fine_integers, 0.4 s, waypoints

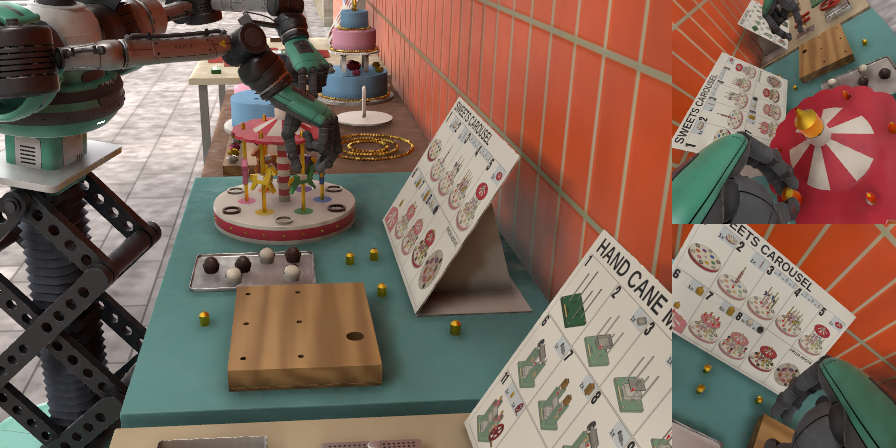R 570 -176 191, 0 0 -100, 98 19 1, 21, tips 13 20 124, 21 55 126, 7 57 125, -10 40 66, -22 39 59. L 452 217 195, -1 0 -100, -64 77 1, 6, tips 15 -36 124, 24 -56 125, 7 -59 125, -10 -43 56, -22 -42 51. Base. Camera 858 -1389 573, -19 91 -37, 98 20 -1
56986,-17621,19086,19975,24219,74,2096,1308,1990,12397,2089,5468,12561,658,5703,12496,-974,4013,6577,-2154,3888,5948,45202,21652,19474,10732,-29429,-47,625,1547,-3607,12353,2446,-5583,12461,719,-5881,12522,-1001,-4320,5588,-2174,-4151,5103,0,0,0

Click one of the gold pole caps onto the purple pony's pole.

56965,-17609,19062,19979,24220,71,2091,1301,1971,12397,2090,5463,12561,659,5714,12474,-985,4022,6568,-2100,3900,5984,45110,21676,18293,10621,-29505,19,0,1802,-5804,11451,2188,-4619,12083,586,-4579,11916,-1013,-4348,5565,-2115,-4084,5129,-22,-30,-10
